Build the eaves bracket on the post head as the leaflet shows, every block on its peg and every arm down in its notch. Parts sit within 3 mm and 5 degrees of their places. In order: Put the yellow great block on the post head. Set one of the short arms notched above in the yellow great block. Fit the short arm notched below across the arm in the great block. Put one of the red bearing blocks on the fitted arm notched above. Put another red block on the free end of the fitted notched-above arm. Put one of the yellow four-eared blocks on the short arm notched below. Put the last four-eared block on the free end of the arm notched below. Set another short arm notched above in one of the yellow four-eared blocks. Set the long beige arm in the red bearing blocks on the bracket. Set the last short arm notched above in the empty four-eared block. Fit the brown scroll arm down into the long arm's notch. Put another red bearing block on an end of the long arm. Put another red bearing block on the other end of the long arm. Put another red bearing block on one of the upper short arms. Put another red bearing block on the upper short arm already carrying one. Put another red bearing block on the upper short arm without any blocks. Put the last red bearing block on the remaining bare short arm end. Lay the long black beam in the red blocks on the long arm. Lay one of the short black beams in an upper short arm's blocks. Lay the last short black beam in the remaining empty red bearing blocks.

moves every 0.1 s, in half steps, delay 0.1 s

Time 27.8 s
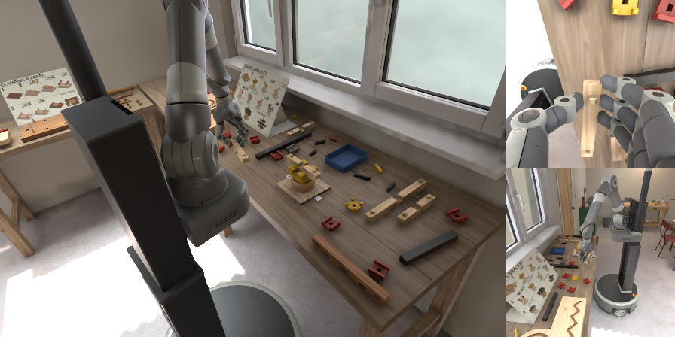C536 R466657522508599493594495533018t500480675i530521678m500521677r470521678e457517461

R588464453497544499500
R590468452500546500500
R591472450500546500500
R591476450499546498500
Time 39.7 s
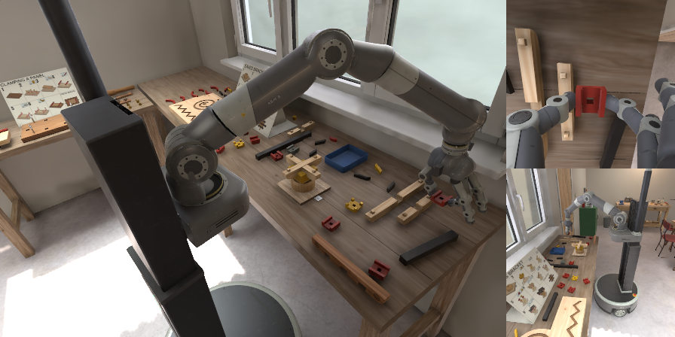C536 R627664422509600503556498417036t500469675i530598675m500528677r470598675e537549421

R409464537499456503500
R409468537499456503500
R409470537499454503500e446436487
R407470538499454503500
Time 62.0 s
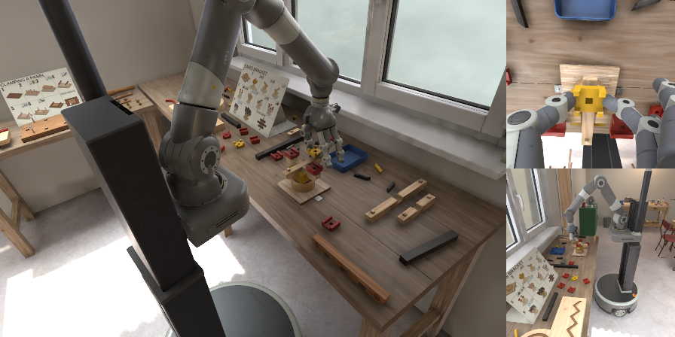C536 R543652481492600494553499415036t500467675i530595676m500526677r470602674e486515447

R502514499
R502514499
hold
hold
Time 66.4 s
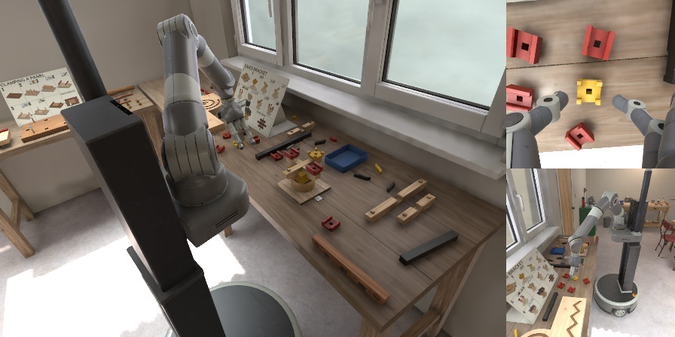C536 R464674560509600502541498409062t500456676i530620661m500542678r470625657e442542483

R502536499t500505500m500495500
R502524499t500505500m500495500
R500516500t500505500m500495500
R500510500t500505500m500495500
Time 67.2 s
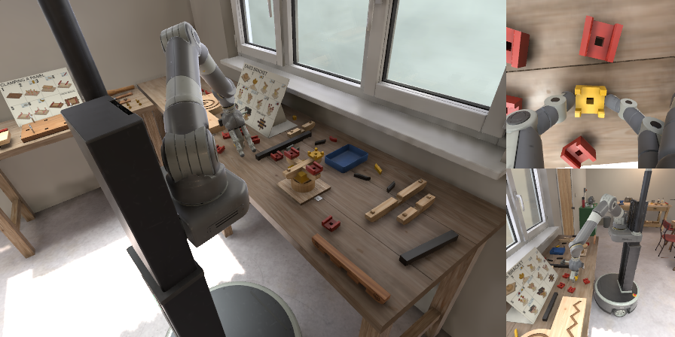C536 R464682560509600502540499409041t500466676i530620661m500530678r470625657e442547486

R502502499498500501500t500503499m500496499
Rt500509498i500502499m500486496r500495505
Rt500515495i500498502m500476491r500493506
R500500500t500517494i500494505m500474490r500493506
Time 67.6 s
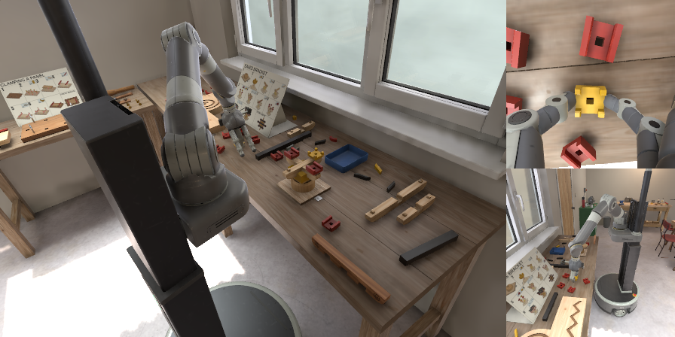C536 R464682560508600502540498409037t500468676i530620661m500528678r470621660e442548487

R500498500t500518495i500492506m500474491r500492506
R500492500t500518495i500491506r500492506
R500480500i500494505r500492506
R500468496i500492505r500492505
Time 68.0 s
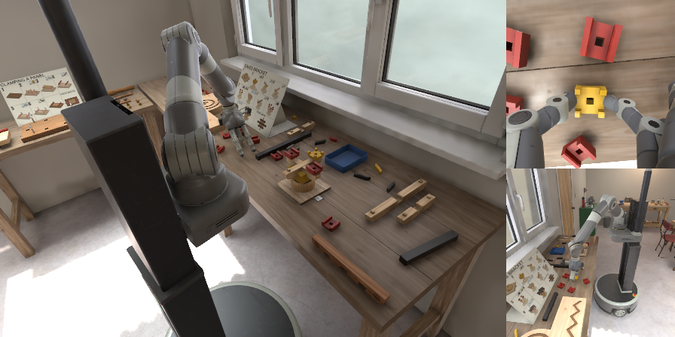C536 R464681560508600502540498409036t500469675i530611668m500528678r470613666e442547486

R502458481t500517495i500492505r500492505
R503452465500498500500m500473490r500493504
R506450441i500495503r500492504
R511452420500498500500
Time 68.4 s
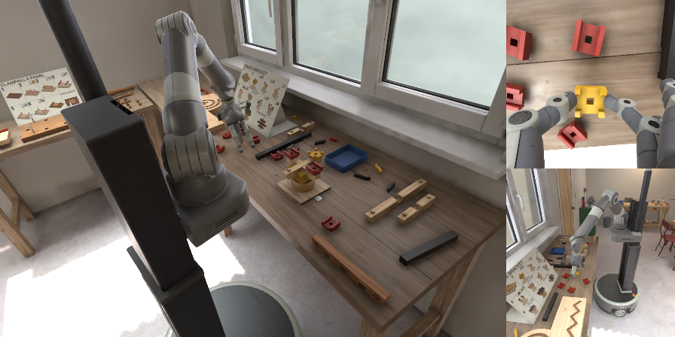C536 R464672555508600502541499409036t500469675i530603673m500528678r470604672e442540482

R515456410i500497501r500494503
R519458408498498501500r500494503
R523464408497496499500
R527466406497496499500i500496501r500497501
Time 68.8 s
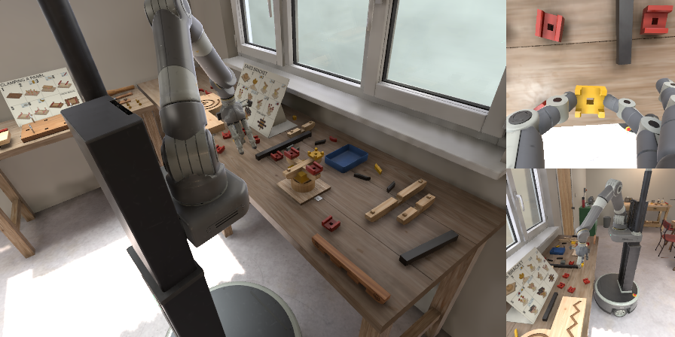C536 R468662535508600503543499410036t500469675i530599674m500528678r470596676e443524469

R529468407
R535470409498498501500i500496502
R540472410498496501500
R543474411497496499500
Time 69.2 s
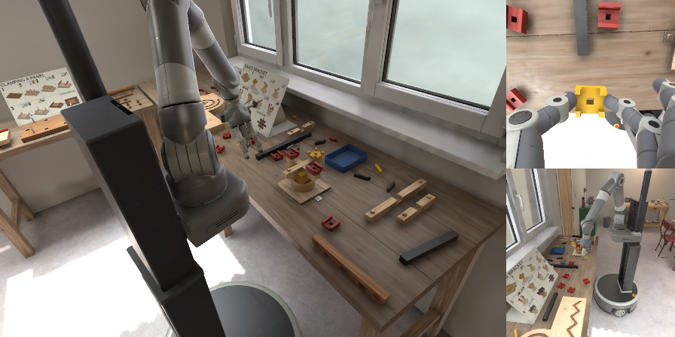C536 R476655512508600504546499411036t500469675i530595676m500528678r470594676e448510451

R545476412
R551476414497498499500
R556478416498496501500
R560482418
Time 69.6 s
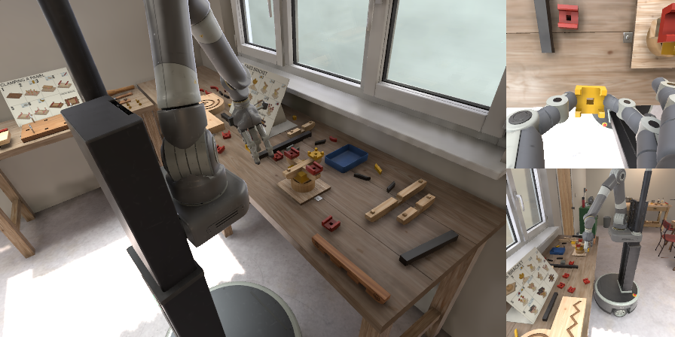C536 R485650496508600503548499412036t500469675i530595676m500528678r470594676e452504440

R563484421499498498500
R565486425499496498500
R570490426
R572494430497498499500
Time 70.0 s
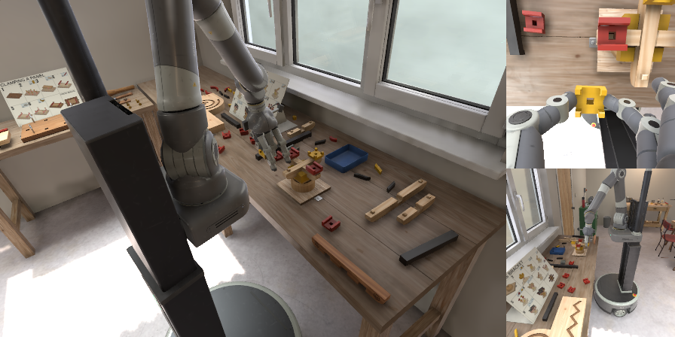C536 R501646476508600504550499413036t500469675i530595676m500528678r470594676e459499426

R571502437497498499500
R565510447500498500500
R545520464500498500500
R526524480
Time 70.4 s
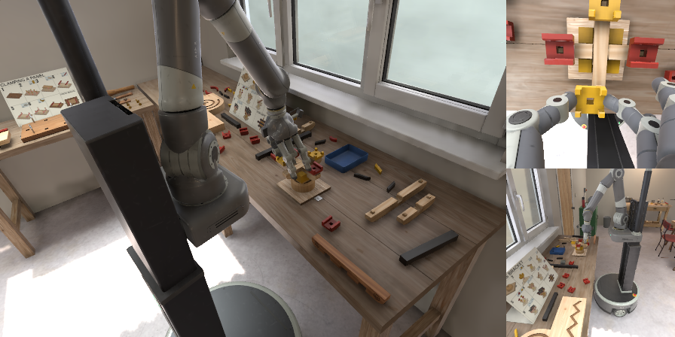C536 R514648465508600504551500414036t500469675i530595676m500528678r470594676e463499424

R510516493
R502504499
hold
hold
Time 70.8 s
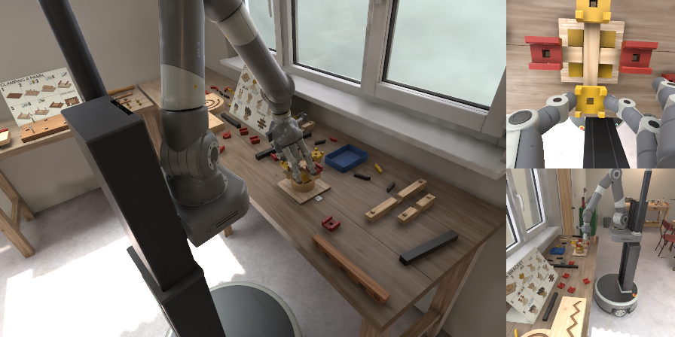C536 R516650464508600504552499414036t500469675i530595676m500528678r470594676e465500427

R498504501499500498500
R497508499498500496500
R497510499
R500512500
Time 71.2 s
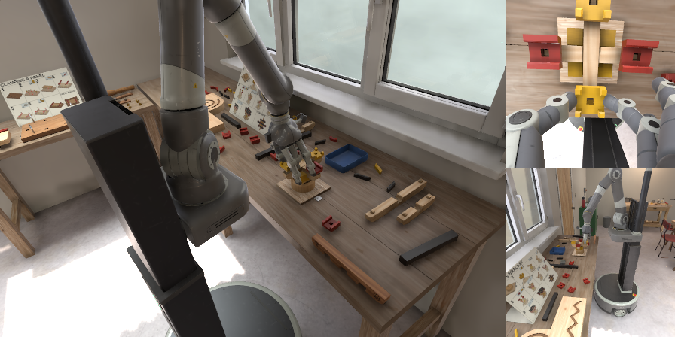C536 R515652464509600503552498415036t500469675i530595676m500528678r470594676e465501428

R500514500
R501512502
R500508500
R500502500
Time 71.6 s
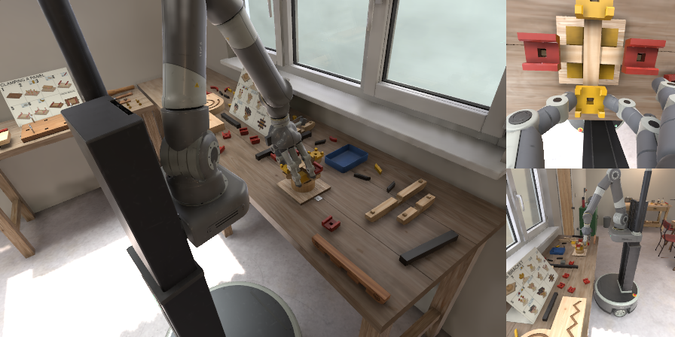C536 R516654464509600503552497415036t500469675i530595676m500528678r470594676e466502431

hold
hold
Rt500513496m500480493
R500498500t500504499m500493498
Rt500499500m500501500
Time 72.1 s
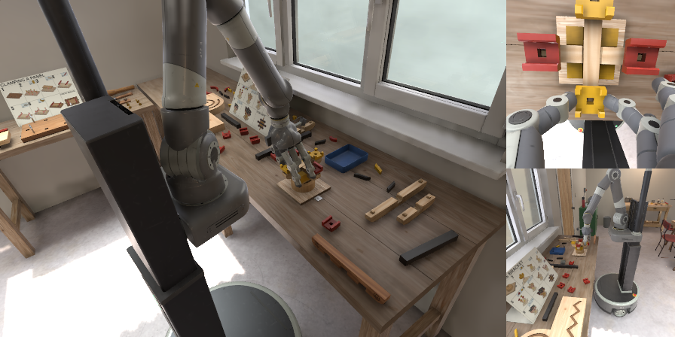C536 R515654464509600503552498414036t500469675i530595676m500528678r470594676e466502431

R500498500t500498500m500502500
R500496500t500497500m500503500
R500492500t500496500m500503500
R500482500t500487500i500515492m500512500r500514493
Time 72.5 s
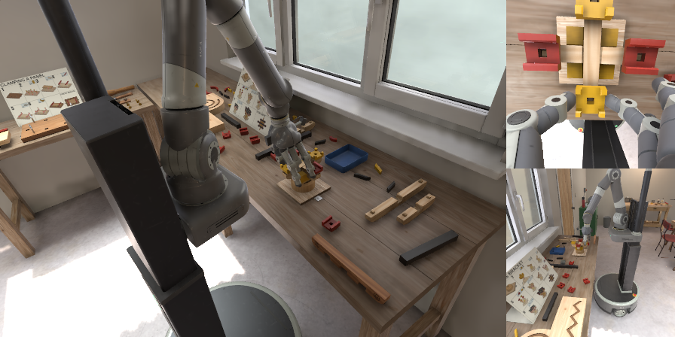C536 R515654464509600503552498414041t500466675i530595676m500531678r470594676e466502431

R500474500t500489500i500517491m500512500r500520489
R500466500i500517490r500522486
R502464499i500515489r500516489
R500464500i500513490r500511491
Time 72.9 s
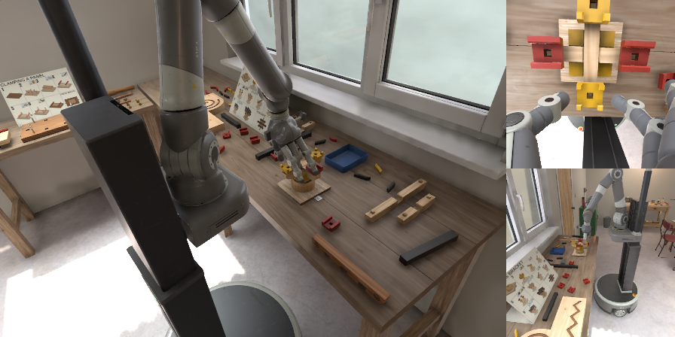C536 R516648464510599503552498414063t500456675i530610668m500542678r470612667e463500425

R500468500i500510492r500507494
R500482500i500506495
R500494500
hold
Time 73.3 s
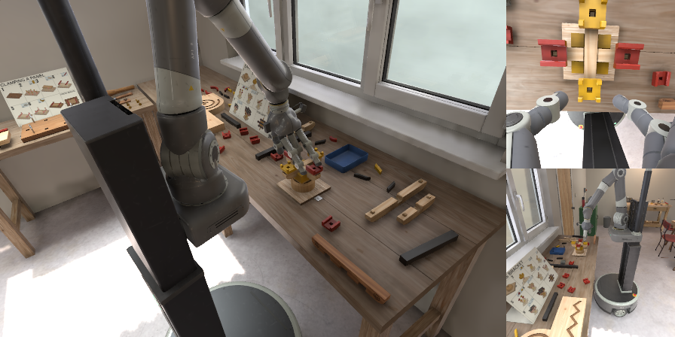C536 R515642464510599503552498414065t500455675i530623658m500543678r470623658e461498418

hold
Rt500499501
Rt500492503i500496504m500507502r500496504
Rt500477505i500485511m500522504r500485511
Rt500463502i500474517m500532502r500474517
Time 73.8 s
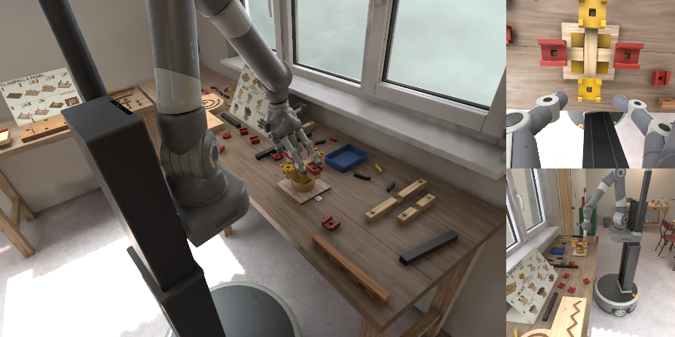C536 R516642464509600503552498414069t500453676i530624658m500545678r470624658e461498418

Rt500461498i500473516m500538498r500472516
Rt500475497i500480511r500480511
Ri500489505m500516497r500489505
Rt500492497
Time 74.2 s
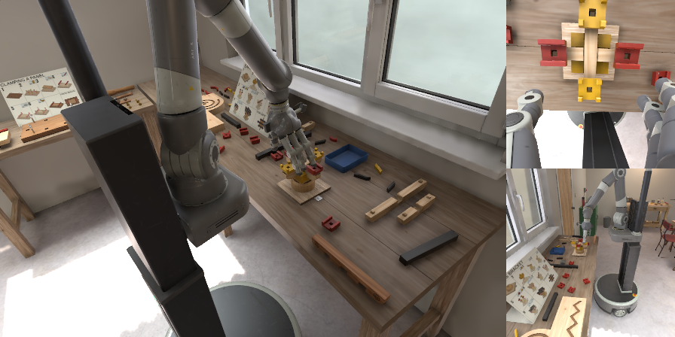C536 R516642464509600503552498414148t500414678i530596676m500585680r470595676e461498419

Rt500495498
R502498499t500501499i500496500m500496500r500496500
R507488496t500511499i500488500m500488500r500488500
R518480491i500488500m500489500r500488500
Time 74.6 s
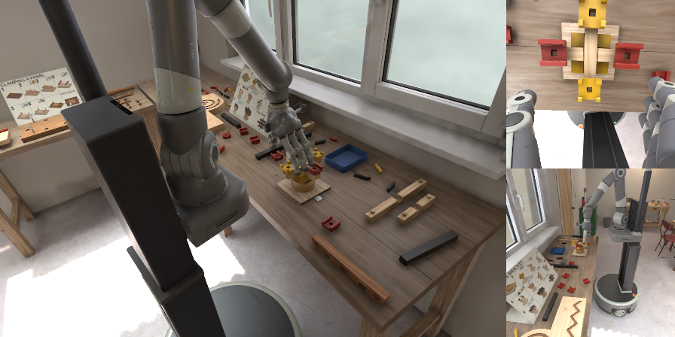C536 R516642464509600503552498414152t500408676i530589678m500590678r470589678e461498418

R538480478t500510499i500489499m500490499r500489499
R560484468498498501500t500508500i500489500m500490500r500489500
R576494460497498504500t500507500i500488500m500489500r500488500
R584504458t500506500i500488500m500489500r500488500
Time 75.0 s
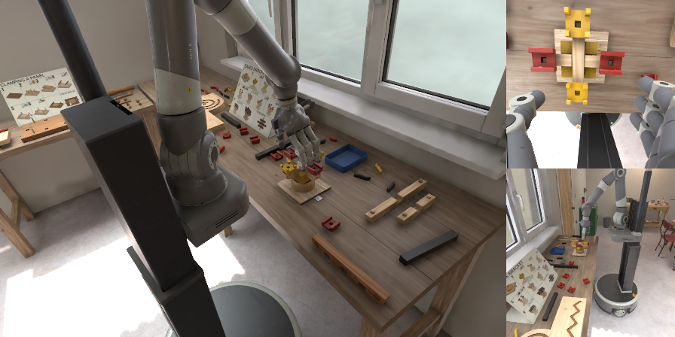C536 R524638459509600503552497415130t500422676i530574678m500575678r470574678e462498416

R586510457498500501500t500507500i500488500m500489500r500488500
R583514456498500501500t500508500i500488500m500489500r500488500
R583516456498500501500t500508500i500488500m500489500r500488500
R583518456498500501500t500509500i500488500m500489500r500488500
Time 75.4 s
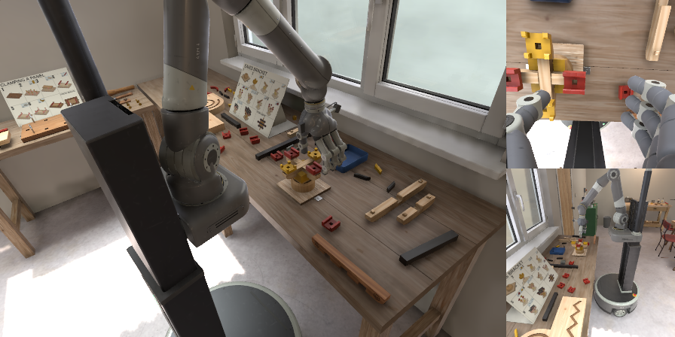C536 R542639450507600502553498415109t500429676i530559678m500561678r470559678e471501425

R583520456497500499500t500510500i500488500m500489500r500488500
R581522457497500499500t500511500i500488500m500488500r500488500
R581524457498498501500t500511500i500488500m500488500r500488500
R581526457498498501500t500511500i500490500m500488500r500495500
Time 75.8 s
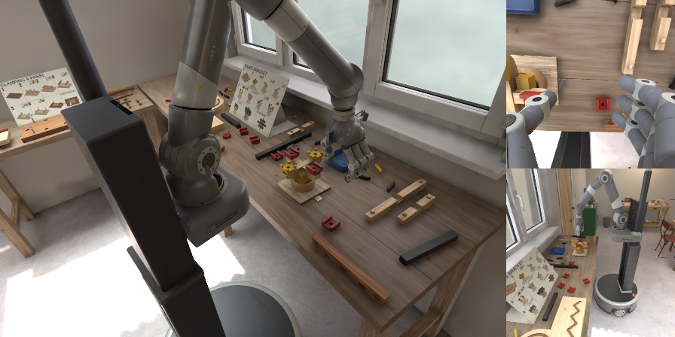C536 R560644440506600500553497415086t500439676i530545678m500548678r470544678e485507432

R579528458498500501500t500510500i500495500m500495500r500495500
R578530459497500499500t500511500i500496500m500494500r500496500
R579532458497500499500t500512500i500498500
R579536458t500512500
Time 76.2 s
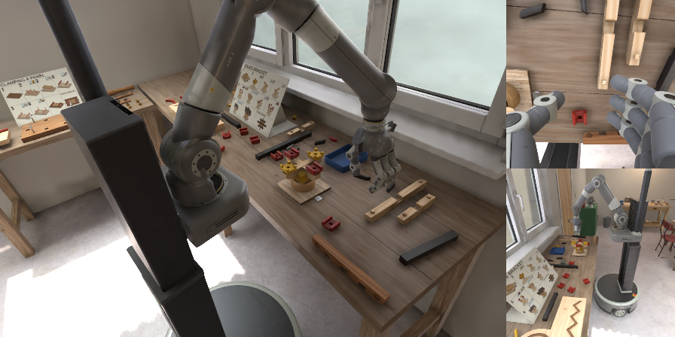C536 R578650431504600498554496416064t500451676i530536678m500538678r470537678e501516434

R577540461498500501500t500502499i500498500m500497499r500497500
R574542460t500507498i500496499m500495499r500495499
R565544465499498498500t500503499i500499500m500498500r500499500
R553544471499498498500t500508499i500498500m500497500r500498500
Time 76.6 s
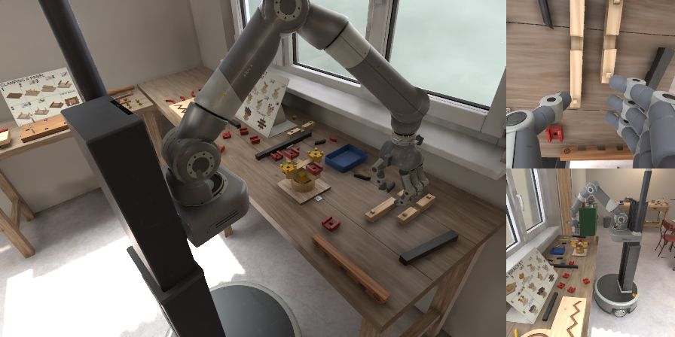C536 R595659422502600497554496416051t500460676i530533678m500534678r470533678e517528434

R534538483t500501500i500502500m500502500r500502500
R517530494i500502500m500502500r500502500
R505516497t500499501
hold
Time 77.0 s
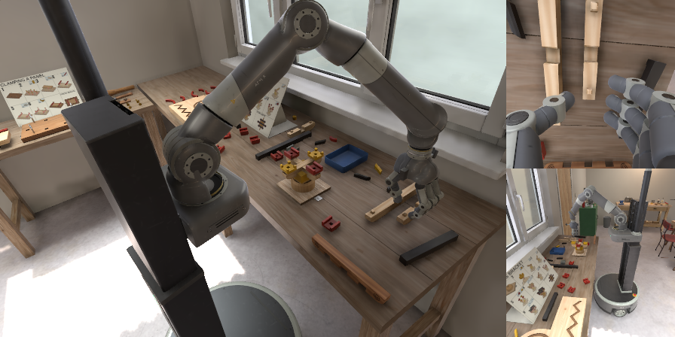C536 R603668418502600496555496417046t500464675i530534678m500533678r470533678e525537432

hold
R499498503500500500500
hold
R500500500
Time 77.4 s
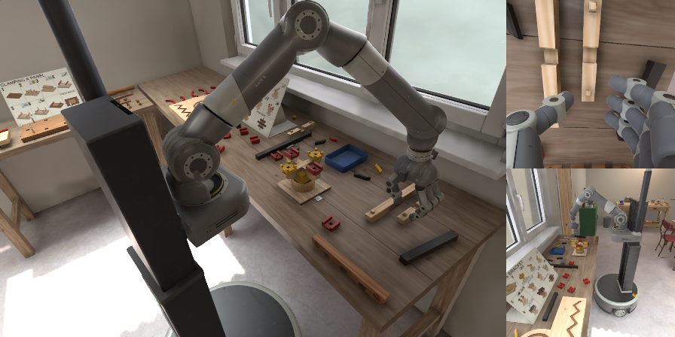C536 R603668418503600496555496416047t500463676i530534678m500534678r470534678e525537432

hold
hold
R499520498t500505500i500495500m500495500r500495500
R499540498
R500546500t500505500
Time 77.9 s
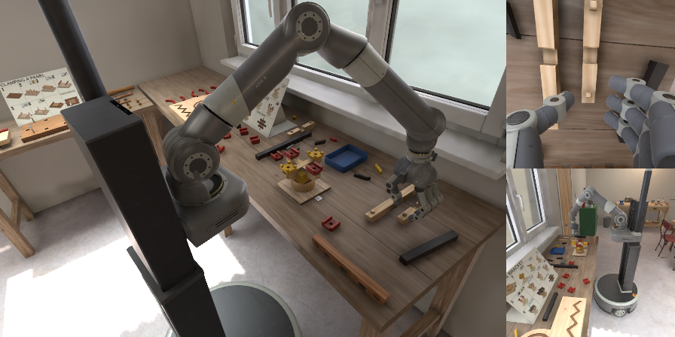C536 R603672417502600496555496417041t500466676i530531678m500531678r470531678e527539432

R500536500t500505500i500495500m500495500r500496500
R499524498t500505500i500496500m500496500r500496500
R500516500t500505500i500496500m500496500r500496500
R500510500t500505500i500496500m500496500r500496500
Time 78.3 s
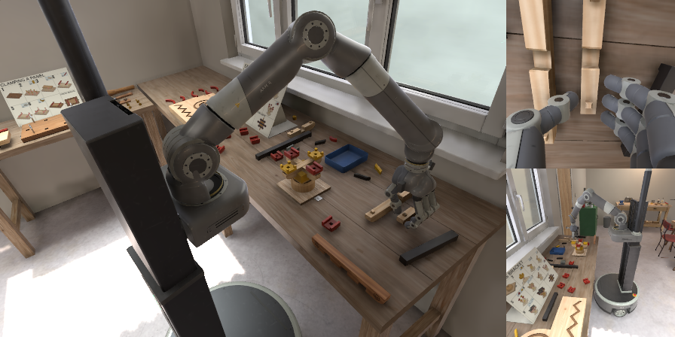C536 R603678417502600496555496417032t500471676i530527678m500527678r470527678e529542432

R500506500t500505500i500496500m500496500r500496500
Rt500505500i500496500m500496500r500496500
Rt500505500i500496500m500496500r500496500
Rt500505500i500496500m500496500r500496500
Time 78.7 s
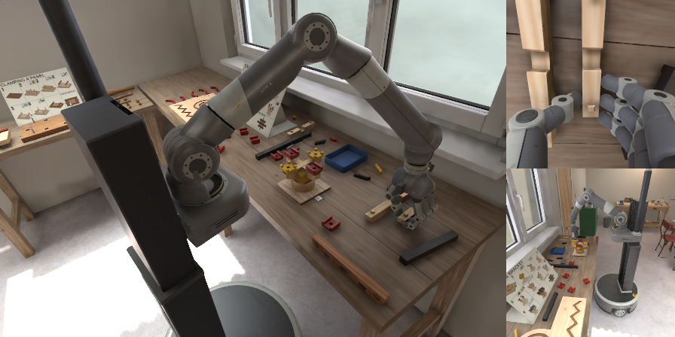C536 R603679417503600496555496416023t500476676i530522678m500522678r470523678e530543432

Rt500500499i500496500m500501500r500496500
Rt500502499i500501500m500499500r500501500
Rt500510497i500496499m500495499r500497499
Rt500519493i500492497m500490497r500493497
Rt500524490i500488496m500487496r500488496
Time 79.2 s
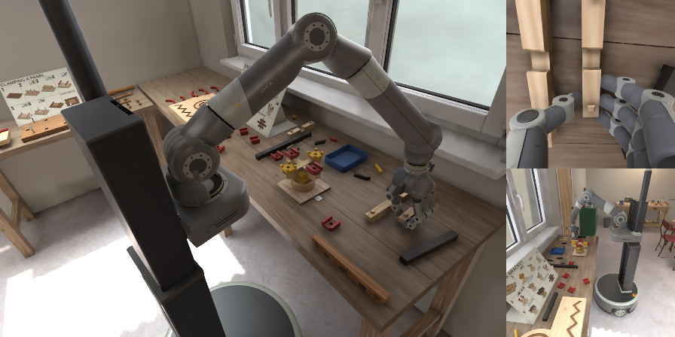C536 R603679417503600496555495416021t500478676i530521678m500522678r470521678e530543432

Rt500522490m500487495
Ri500488496m500486495r500488496
hold
Rt500521491
R500496500
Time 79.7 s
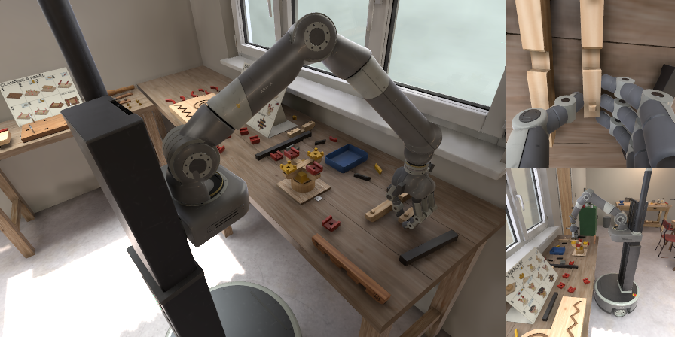C536 R603679417503600496555495416018t500480675i530520678m500522678r470520678e530543432

R500490500
R500480500
R496470502
R489456510500494500500
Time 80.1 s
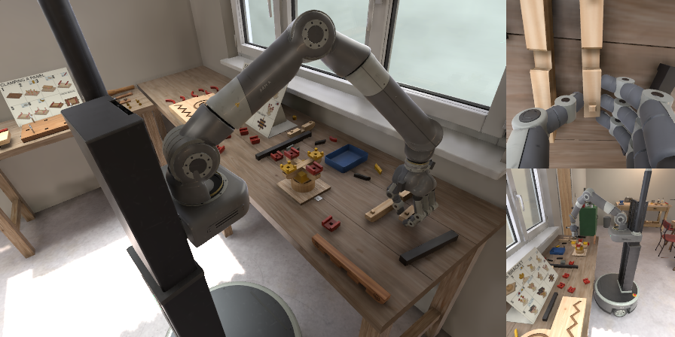C536 R603676417503600496555495416018t500480675i530520678m500522678r470520678e529542432

R480444519500484500500
R463438534500470500500
R450436548500460500500
R441438557498454501500
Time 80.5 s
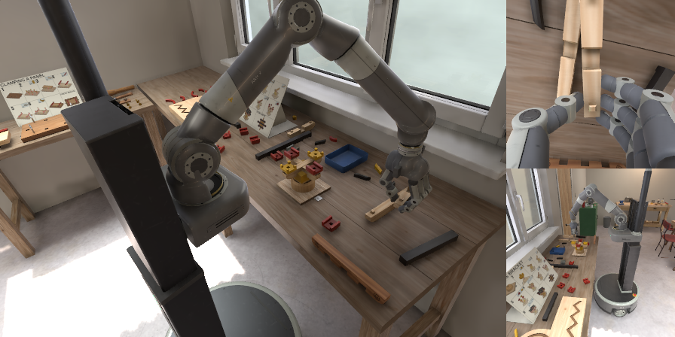C536 R597664423504600497568495427018t500480675i530520678m500522678r470520678e522532432

R437444561498450501500
R435448562500446500500
R435452562501446502500
R433456563499446503500
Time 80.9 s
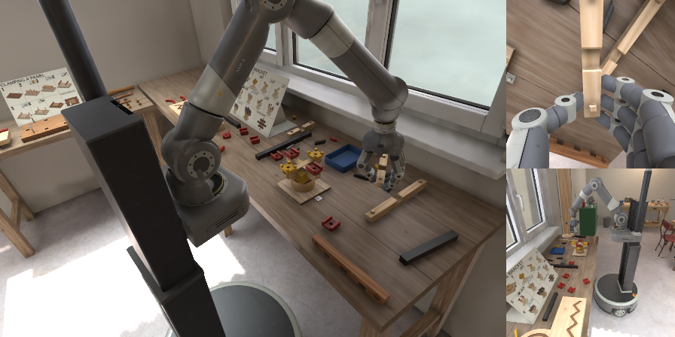C536 R584652436506600498591494458018t500480675i530520678m500522678r470520678e507519432

R432458565498446501500
R430462566500444500500
R429466567501444502500
R429470567501442502500
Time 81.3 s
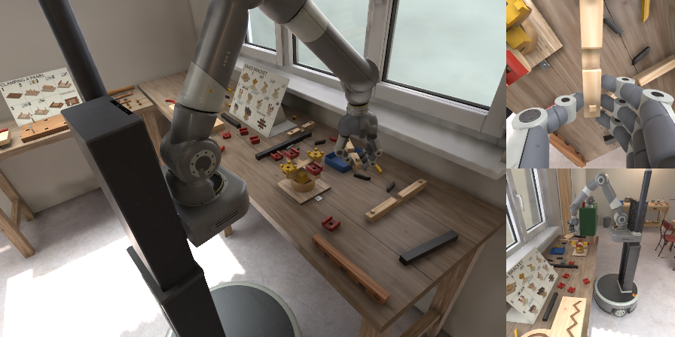C536 R568643451507600500600493499018t500480675i530520678m500522678r470520678e494510429

R430478566501442502500
R436490559501450502500
R447502551500458500500
R468516534500472500500
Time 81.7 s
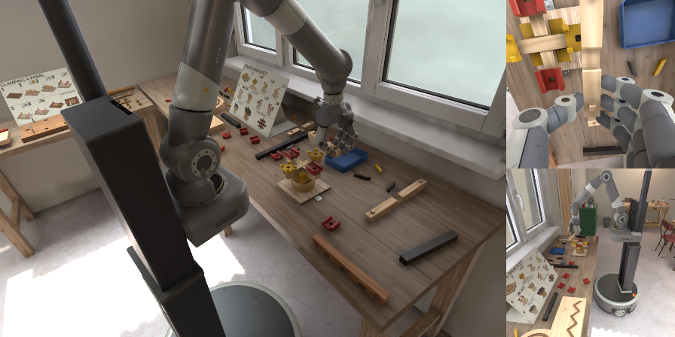C536 R554639464506600503592493539018t500480675i530520678m500522678r470520678e485505427

R484522517501486502500
R494516505
hold
hold
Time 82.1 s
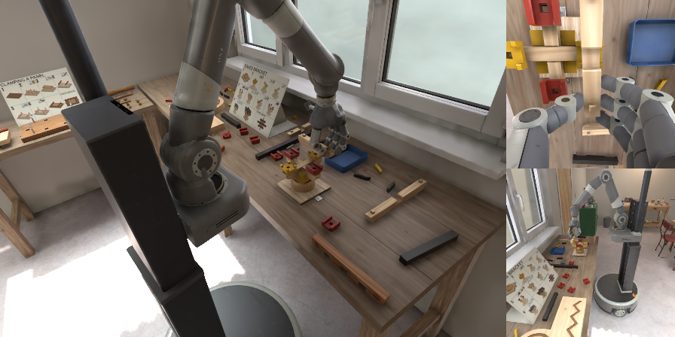C536 R550643468505600503588494548018t500480675i530520678m500522678r470520678e485506428

R500504500
R500510500502502499500
R499512498
R499510498
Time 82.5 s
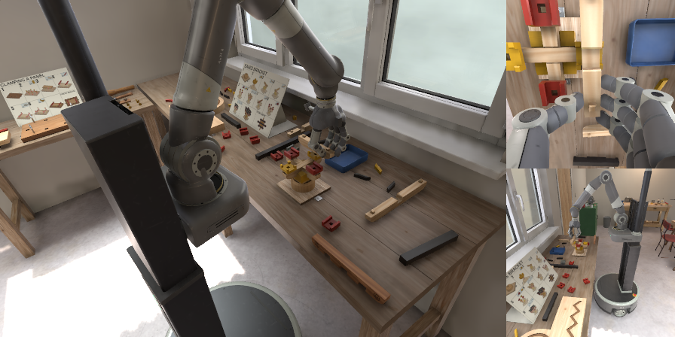C536 R550645468506600504588493547018t500480675i530520678m500522678r470520678e486506429

R500510500
R500510500
R500510500
R500508500
